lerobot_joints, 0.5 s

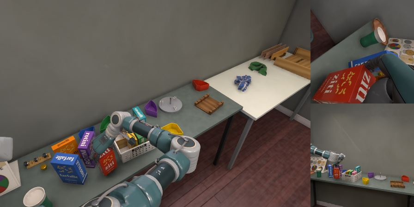R joints 58 52 -72 92 108 -67 -98, 503 -136 150, 25 14 -96, -50 87 -1, 79, tips 15 0 125, 24 98 127, 6 90 126, -10 41 57, -22 41 52. Torso joints 784. Base. Camera -78 -241 921, 74 -20 -65, -26 -96 -1
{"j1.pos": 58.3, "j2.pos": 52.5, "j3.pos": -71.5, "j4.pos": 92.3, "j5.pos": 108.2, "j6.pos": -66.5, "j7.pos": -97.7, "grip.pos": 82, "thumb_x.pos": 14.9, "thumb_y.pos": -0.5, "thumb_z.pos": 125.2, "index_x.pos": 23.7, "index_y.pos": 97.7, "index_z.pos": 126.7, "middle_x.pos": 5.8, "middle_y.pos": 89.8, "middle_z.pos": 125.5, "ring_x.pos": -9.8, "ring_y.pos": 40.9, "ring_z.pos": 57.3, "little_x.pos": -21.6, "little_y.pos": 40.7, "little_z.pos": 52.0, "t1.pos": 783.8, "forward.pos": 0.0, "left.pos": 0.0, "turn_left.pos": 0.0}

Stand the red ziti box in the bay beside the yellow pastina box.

{"j1.pos": 63.6, "j2.pos": 54.9, "j3.pos": -70.7, "j4.pos": 96.3, "j5.pos": 110.5, "j6.pos": -69.2, "j7.pos": -91.4, "grip.pos": 67, "thumb_x.pos": 15.8, "thumb_y.pos": 19.8, "thumb_z.pos": 126.2, "index_x.pos": 22.6, "index_y.pos": 90.9, "index_z.pos": 128.2, "middle_x.pos": 5.8, "middle_y.pos": 80.1, "middle_z.pos": 124.5, "ring_x.pos": -10.7, "ring_y.pos": 42.6, "ring_z.pos": 55.7, "little_x.pos": -21.3, "little_y.pos": 40.8, "little_z.pos": 51.8, "t1.pos": 782.3, "forward.pos": 0.0, "left.pos": 0.0, "turn_left.pos": 0.0}
